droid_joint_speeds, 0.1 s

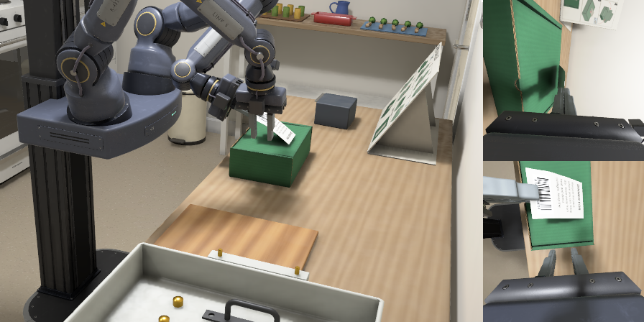R joints -6 37 2 98 -14 44 -73, 489 -117 134, 4 21 -98, 100 0 4, 30. L joints -11 69 34 129 38 -101 51, 445 -8 142, 94 0 -34, 34 0 94, 0. Torso joints 536. Base. Camera 824 -1417 644, -26 88 -40, 95 31 6

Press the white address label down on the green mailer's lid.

[-0.88, 0.54, -0.33, -0.51, -0.39, 0.30, 0.87, 0.73, -0.03, 0.23, -0.16, -0.05, -0.14, -0.10, 0.14, 1.00, 0.000, 0.000, 0.000, 0.00]
